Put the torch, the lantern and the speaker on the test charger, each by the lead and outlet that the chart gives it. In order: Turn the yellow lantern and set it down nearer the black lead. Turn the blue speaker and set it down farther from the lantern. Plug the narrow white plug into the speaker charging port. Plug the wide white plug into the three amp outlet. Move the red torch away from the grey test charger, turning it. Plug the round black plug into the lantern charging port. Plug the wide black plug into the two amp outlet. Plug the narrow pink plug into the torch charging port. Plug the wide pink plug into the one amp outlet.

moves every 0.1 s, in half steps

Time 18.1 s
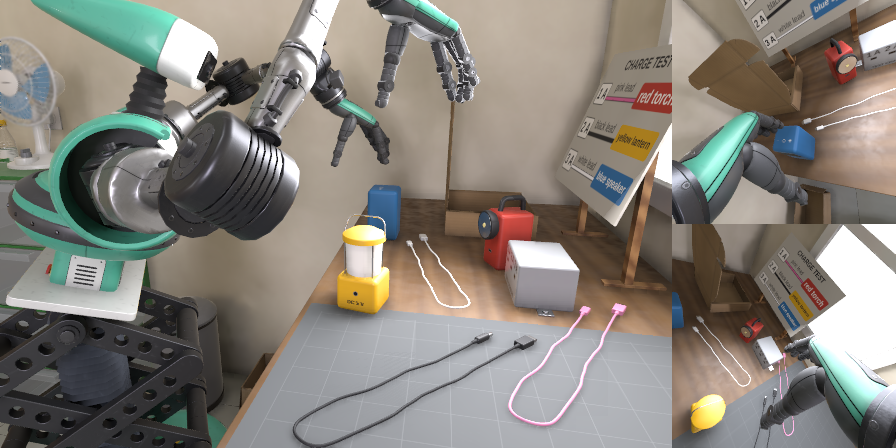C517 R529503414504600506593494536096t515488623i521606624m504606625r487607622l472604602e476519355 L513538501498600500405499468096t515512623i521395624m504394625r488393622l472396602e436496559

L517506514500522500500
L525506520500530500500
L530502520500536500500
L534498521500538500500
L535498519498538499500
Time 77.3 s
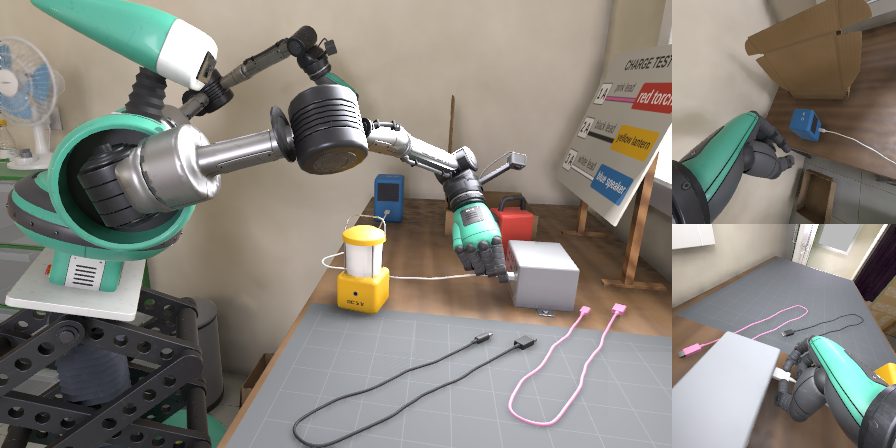C517 R569577425537592486474496404004t516533607i518559608m507546562r490543556l478542551e497513404 L504524540498599490414493450000t515463625i516443626m506456574r490460566l479461559e416502576

hold
hold
hold
R503500499
R498500499t504519490i504481487
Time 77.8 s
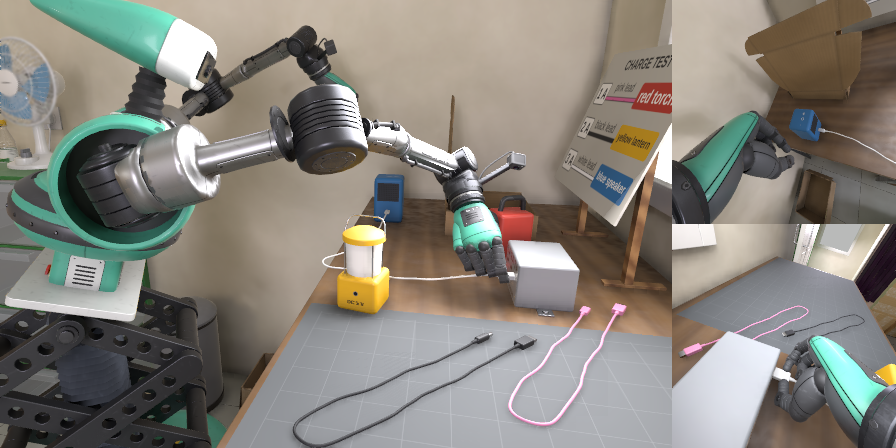C517 R569577425538592487474496403004t515533607i518559608m507546562r490543556l478542551e497513404 L504524540498599490414493450000t515463625i516443626m506456574r490460566l479461559e416502576

R498500499t501507497i501493497
Rt500499500i500501500
hold
Rt500498500i500502500
Rt500497501i500502500
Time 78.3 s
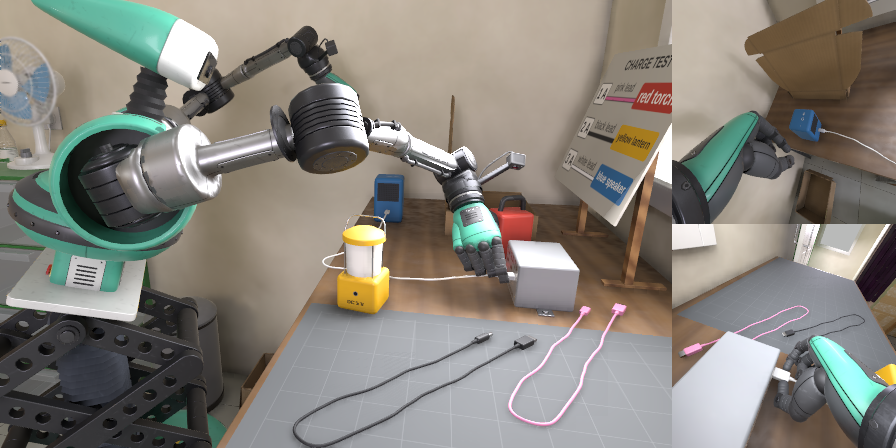C517 R569577425538592487474497403007t515531607i518561609m507546562r490543556l478542551e497513403 L504525540498599490414493450000t515463625i516443626m506456574r490460566l479461559e416502576

Rt500494500i499507500m500499502r500499501l500499501
Ri499506499m500498506r500500503l501498504
Rt501498499m500498507r500499504l501499503
Rm500499507r500499503l501499505
Rt501501500m500500506r500497504l500500503
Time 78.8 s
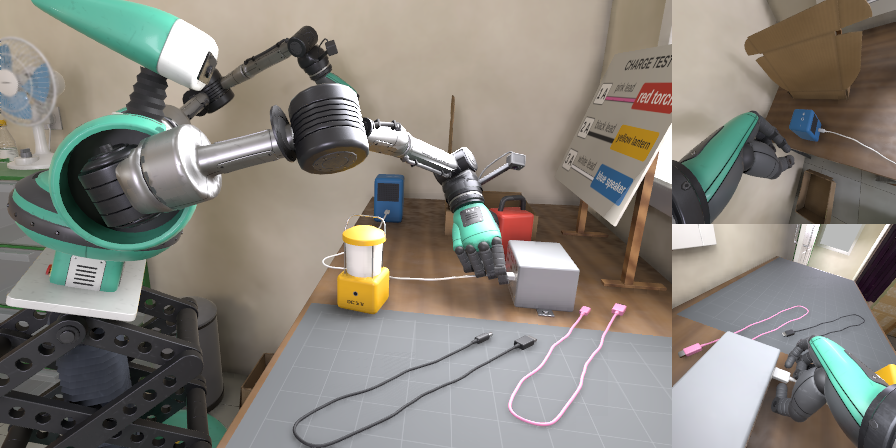C517 R569577425538592487474497403014t516527606i517568608m507543571r490542560l478540556e497513403 L504525540498599490414493450000t515463625i516443626m506456574r490460566l479461559e416502576

R499494502t501500500r500498504l500500503
R499490504r500498503l500500502
R494480505r500500502
R488472504m500500501r500500502
R481466504
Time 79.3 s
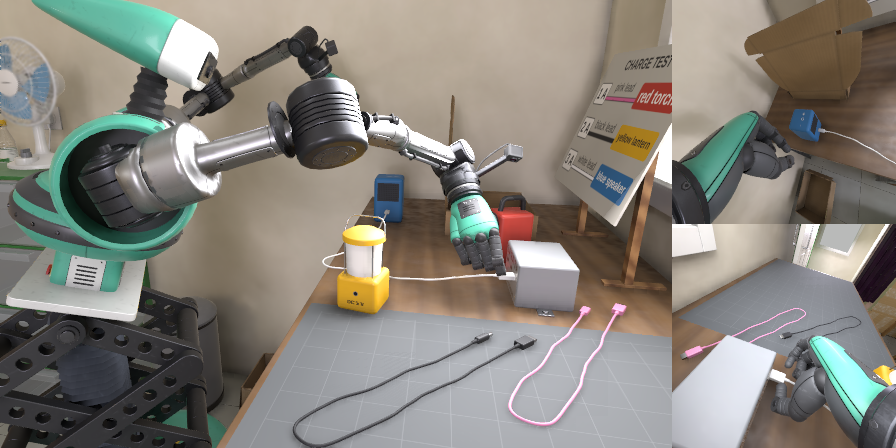C517 R568573426538592487474496403014t517527606i517568608m507543574r490540565l478540558e497511403 L504525540498599490414493450000t515463625i516443626m506456574r490460566l479461559e416502576

R479466505l501499501
R485476504i500499500
hold
hold
hold
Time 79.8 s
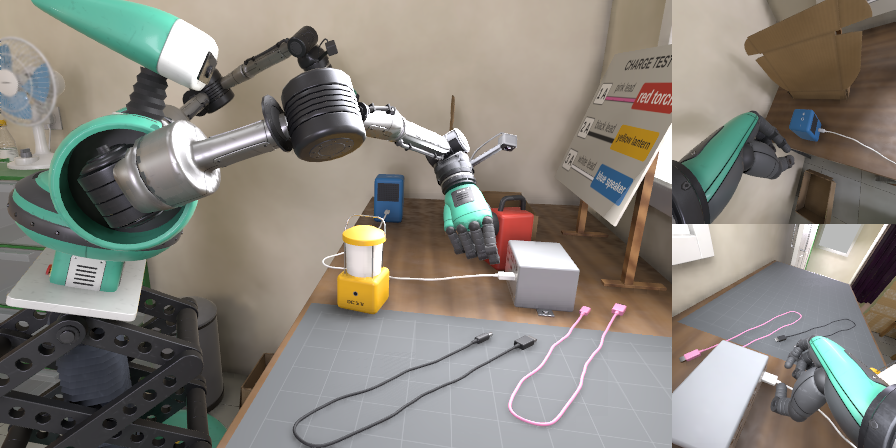C517 R565569427538592487474497403013t517527606i517567608m507543574r490540566l479539559e496508401 L504525540498599490414493450000t515463625i516443626m506456574r490460566l479461559e416502576

Rt500500501i500501502
Rt501494509i499509511m499501512r500499505l500499501
Rt500480517i500523517m498509532r499503527l501498515
Rt499469515i502531513m498538546r496529551l499509538
Rt500469507i504524505m498559536r497555548l493542546
Rt498481500i504511500m500551516r498561524l491562527
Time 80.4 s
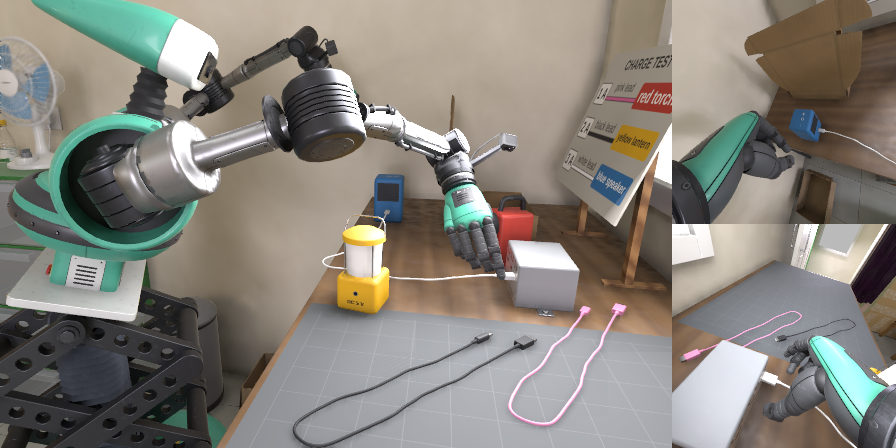C517 R565569427538592487474497403066t517501625i518597626m504566618r488554610l479541590e496509401 L504525540498599490414493450000t515463625i516443626m506456574r490460566l479461559e416502576

Ri503506499m500524501r501534504l495549504
Ri501503499m500509499r501516498l499526493
Rr500507499l500511495
Rl500505497
hold
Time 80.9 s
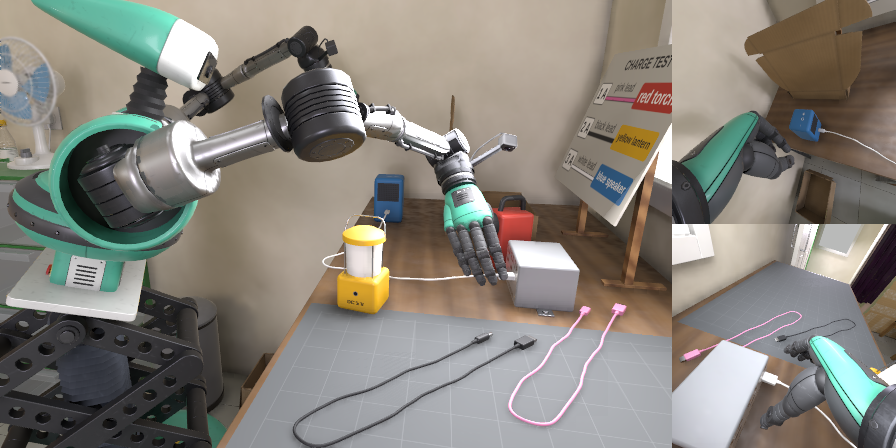C517 R565569427538592487474497403096t515488623i521604625m504606625r487606622l472604603e496509401 L504525540498599490414493450000t515463625i516443626m506456574r490460566l479461559e416502576

hold
hold
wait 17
R501476496502500501500t500506502i500496501m500495500r500495500l500498501
R502450489503496499500
R504428476506490499500t500505501m500495500r500496500
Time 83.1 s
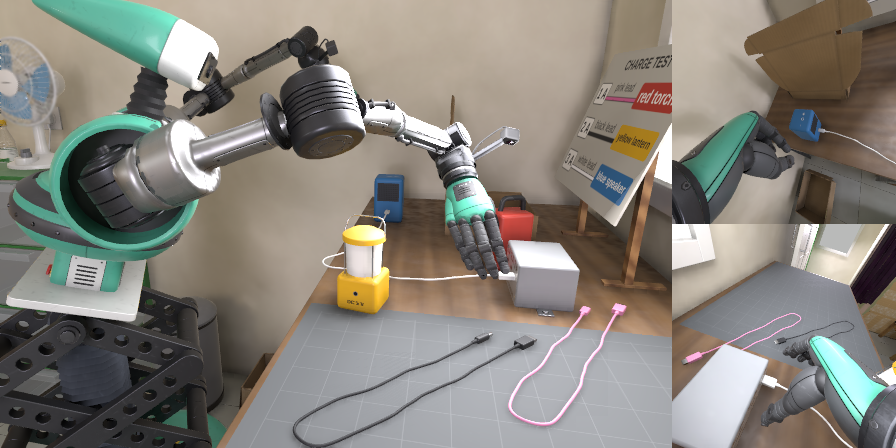C517 R566565426538592488475497403093t515492624i521598627m504603625r487602622l473598606e495507400 L504525540498599490414493450000t515463625i516443626m506456574r490460566l479461559e416502576

R506424463508486498500t500505501i500504499m500500501r500498500e474460450
R509422455510482500500t500516502i500498500m500497500r500498500
R510426454510480500500t500499500i500502499m500498500
R506440463507484500500t500507501i500499500m500497500
R504454473506490499500t500492498i500503499m500500499
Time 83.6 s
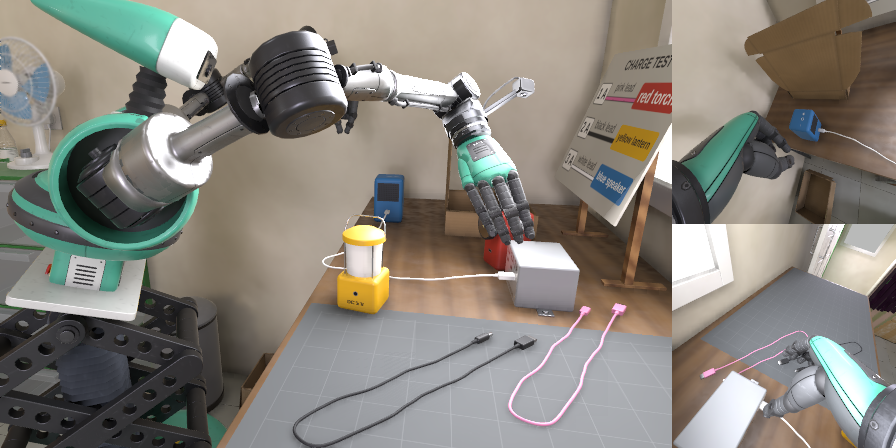C517 R568547417539592501489505401084t515500626i521598626m504599626r487600622l473597606e489499387 L504525540498599490414493450000t515463625i516443626m506456574r490460566l479461559e416502576

R502474487t500503500i500499500m500498500
R501490496500498500500t500511501i500493501m500496500
Rt500495499i500501499m500501500
Rt500491498m500502500l499502499
hold
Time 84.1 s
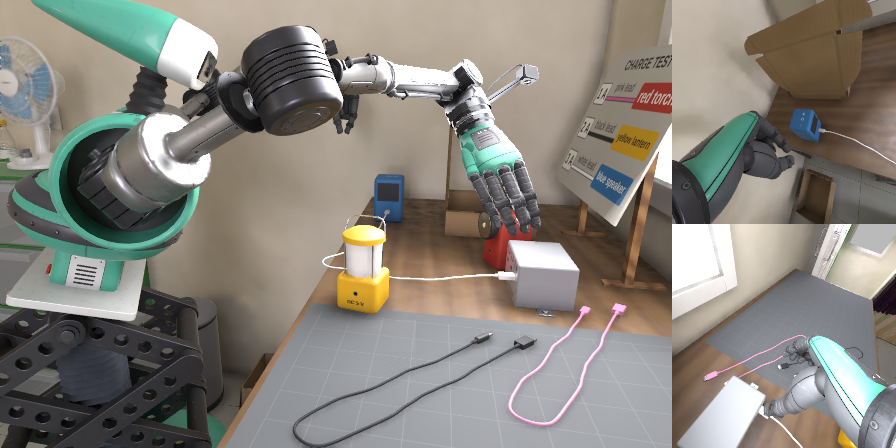C517 R568544415539592502492506401085t515498625i521597626m504599625r487600622l473597606e487498385 L504525540498599490414493450000t515463625i516443626m506456574r490460566l479461559e416502576

R498498499i500502500 B500501505
B500500518
B500500537
B500499553
B500500562
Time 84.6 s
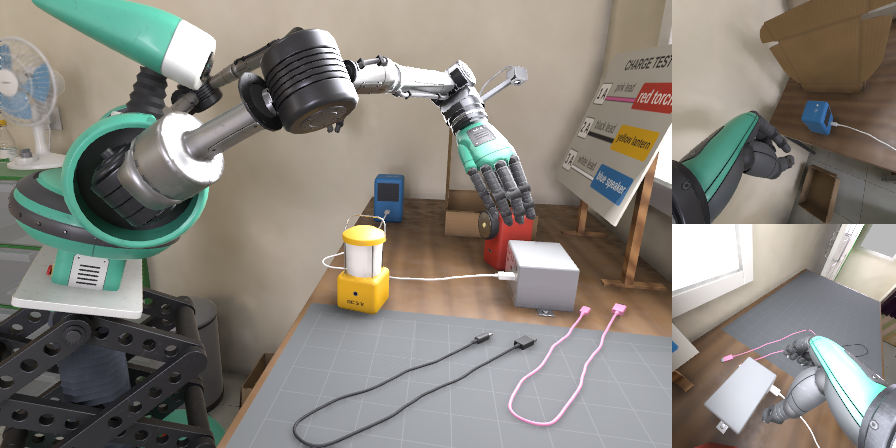C517 R571544431538592506501506400090t515494624i521599626m504599625r487600622l472597606e493498394 L496525550499599490418493442000t515463625i516443626m506456574r490460566l479461559e404502578

B500500563
B500500556
B499499543
B499499524
hold
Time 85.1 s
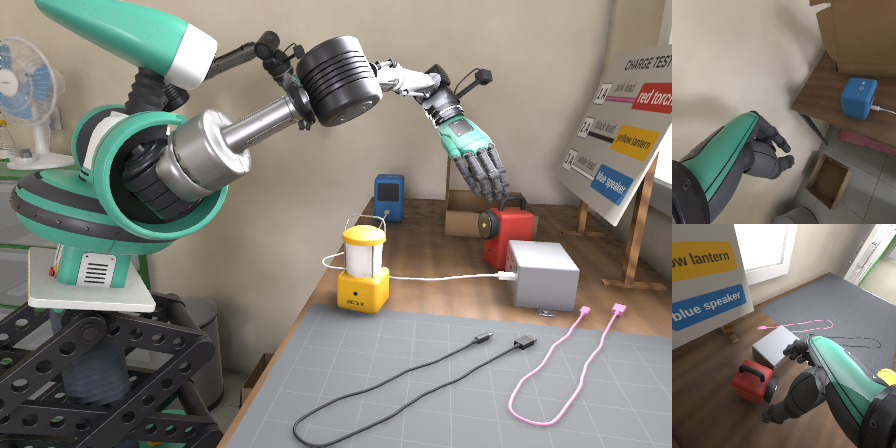C517 R571544462537592512517506402090t515494624i521599626m504599625r487600622l472597606e501498413 L478525567501599489429493430000t515463625i516443626m506456574r490460566l479461559e383502579

hold
hold
hold
hold
hold
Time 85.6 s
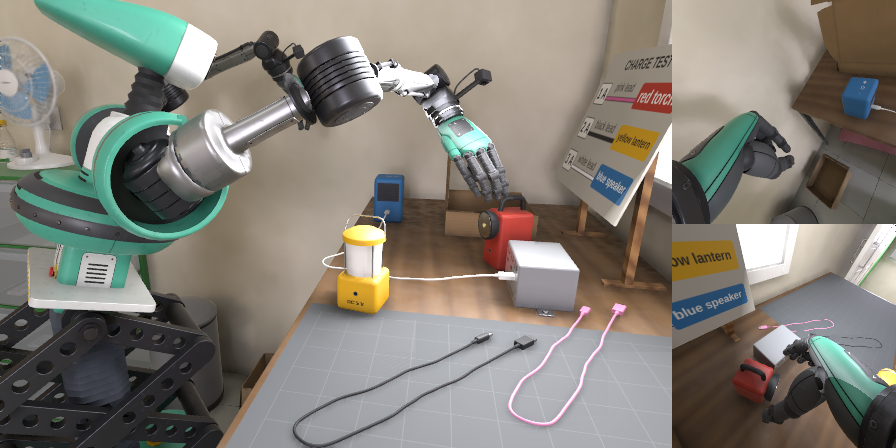C517 R571544463537592512518506402090t515494624i521599626m504599625r487600622l472597606e501498413 L478525567501599490429493430000t515463625i516443626m506456574r490460566l479461559e383502579

hold
hold
hold
R512482494502498501500
R527466489501496503500
R547460496497498505500
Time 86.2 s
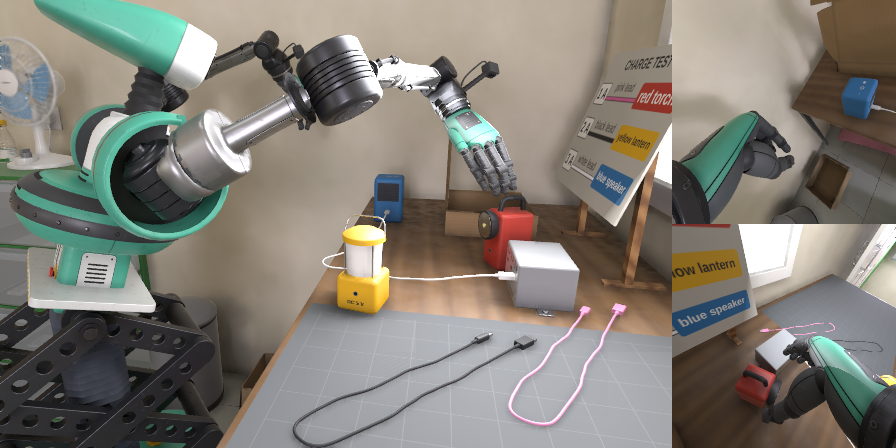C517 R575540461535593513519507402090t515494624i521599626m504599625r487600622l472597606e501498413 L478525567501599490429493430000t515463625i516443626m506456574r490460566l479461559e383502579

R559472509491502503500
R555498516489504502500
R540522516490506500500
R522528508
R509522504
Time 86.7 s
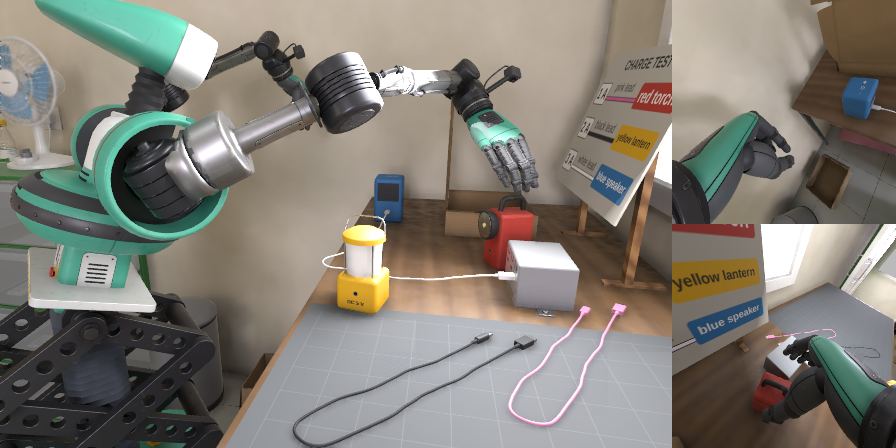C517 R585542464534594505515500401090t515494624i521599626m504599625r487600622l472597606e503502429 L478525567500599490429493430000t515463625i516443626m506456574r490460566l479461559e383502579

R501510498
hold
hold
hold
R500500500
R500506500
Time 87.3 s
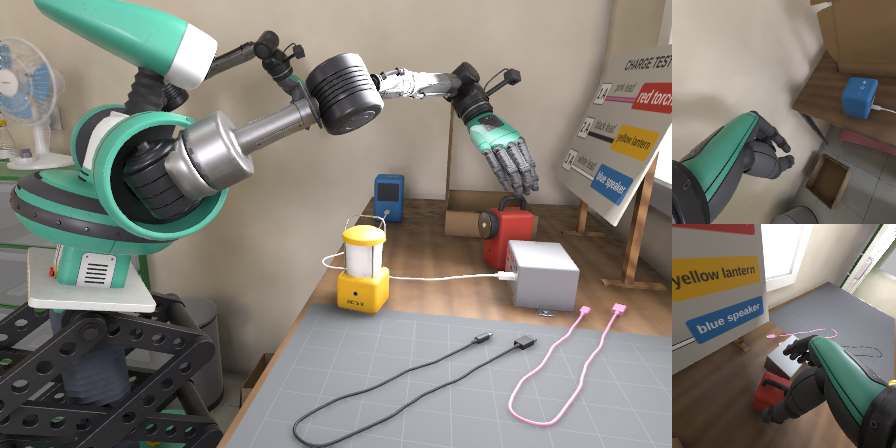C517 R585543464534594506515500401090t515494624i521599626m504599625r487600622l472597606e503502429 L478525567501599490429493430000t515463625i516443626m506456574r490460566l479461559e383502579

R502520501
R502536504
R504548505499500502500
R503554502
R500556500
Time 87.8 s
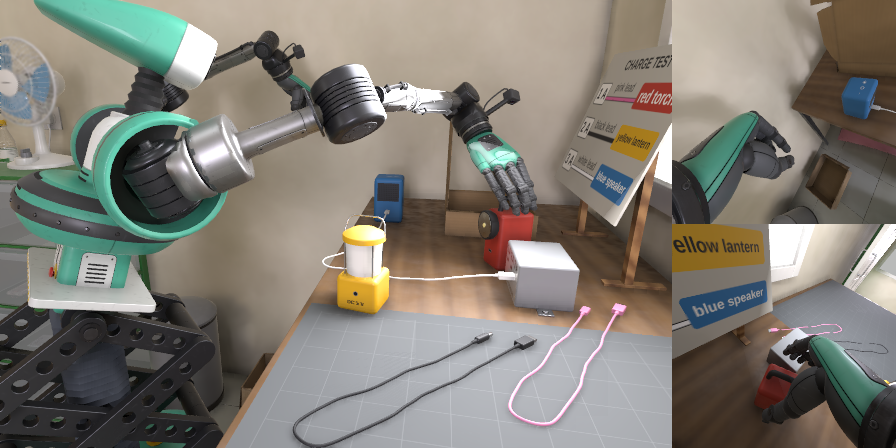C517 R586553465533594505515500401090t515494624i521599626m504599625r487600622l472597606e504506429 L478525567501599490429493430000t515463625i516443626m506456574r490460566l479461559e383502579

R498548499
R498536499
R500522500
hold
R500502500
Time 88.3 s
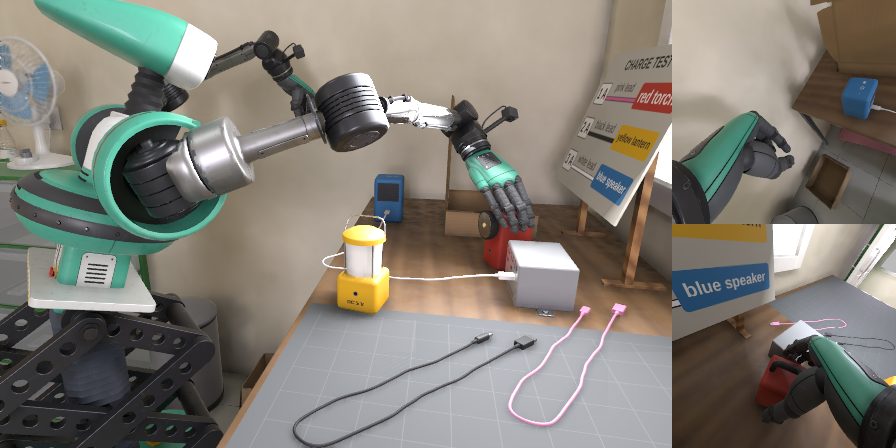C517 R586561465533594505515500401090t515494624i521599626m504599625r487600622l472597606e506509428 L478525567501599490429493430000t515463625i516443626m506456574r490460566l479461559e383502579

hold
Rt500506500i500496500m500495500r500495500l500495502
hold
Rt500506500i500496500m500495500r500495500l500495502
Rt500506500i500497500m500495500r500495500l500494501
Rt500506500i500496500m500495500r500495500l500496500
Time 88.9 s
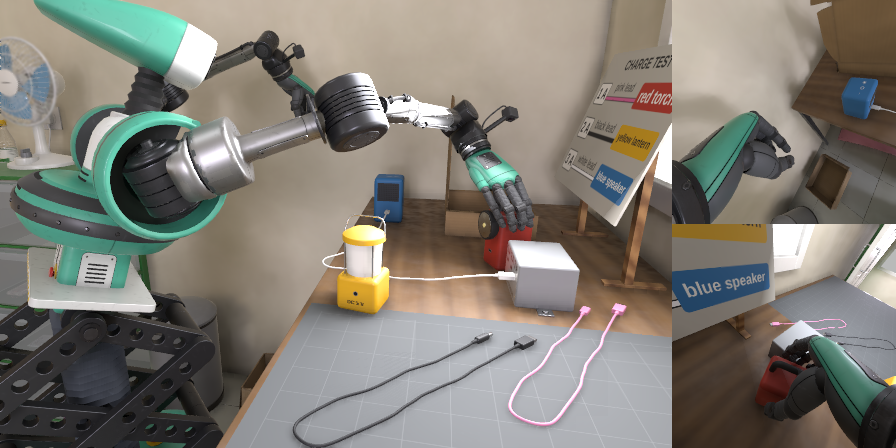C517 R586560465533594505515500401074t515503624i521593626m504592625r487592622l473586610e506509428 L478525567501599490429493430000t515463625i516443626m506456574r490460566l479461559e383502579

Rt500506500m500495500r500495500
Rt500506500i500497500m500495500r500495500l499504499
Rt500505500i500497500m500495500r500495500l499507498
Rt500505500i500496500m500495500r500495500
Rt500505500m500495500r500495500
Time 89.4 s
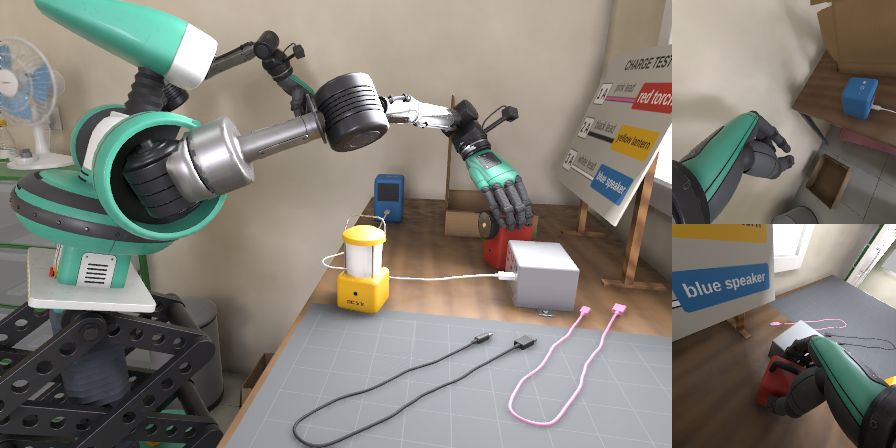C517 R586560465533594505515500401059t515511624i521587626m504584625r488584622l473588609e506509428 L478525567501599490429493430000t515463625i516443626m506456574r490460566l479461559e383502579

Rt500504500i500496500m500495500r500495500
Rt500499500m500501500r500500499
Ri500496500m500501500r500501500
Ri500496500
Ri500496500
Rt500511499i500496499m500497499r500499500
Rt501524497i500490499m500493499r500497500l500501500
Rt502533493i500484498m500491498r500496500
Rr500495500
Rt502531493i500481498m500489498l500499500
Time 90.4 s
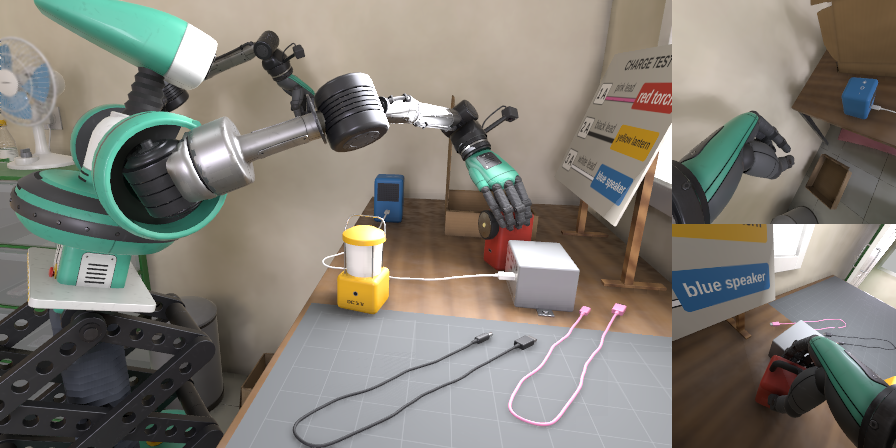C517 R586561465533594505515500401054t515514624i521583625m504584625r487584622l473589609e506509428 L478525567501599490429493430000t515463625i516443626m506456574r490460566l479461559e383502579

R500494500
R500490500
R500482500l500498500
R498476499
R497476501
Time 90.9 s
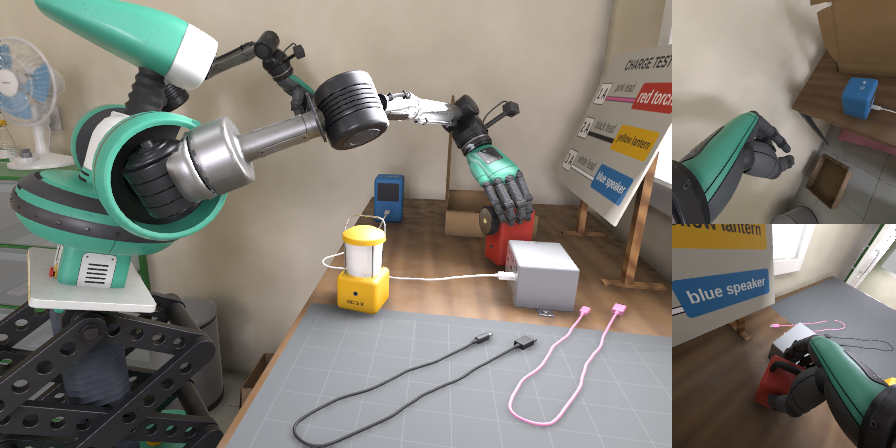C517 R586558465533594505515500401054t516514624i521583625m504583625r487583622l473586609e505508429 L478525567501599490429493430000t515463625i516443626m506456574r490460566l479461559e383502579

R497484501
R498492499l500499500
hold
hold
Rl500499500
hold
R498496499
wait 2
R488480496503492499500
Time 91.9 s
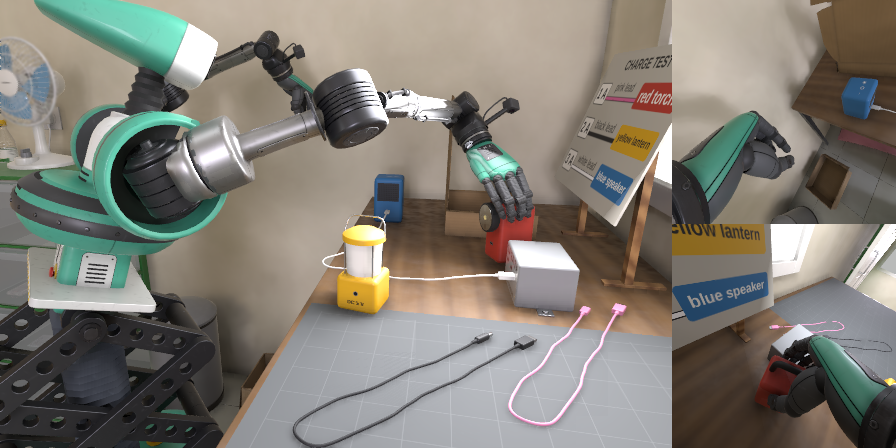C517 R586556465533594505515500401054t516514624i521583625m504583625r487583622l473584609e505508429 L478525567501599490429493430000t515463625i516443626m506456574r490460566l479461559e383502579

R477464494508482498500
R464462492511472498500
R454478493513466499500
R445490496513464499500
R436494502513462499500e485510402
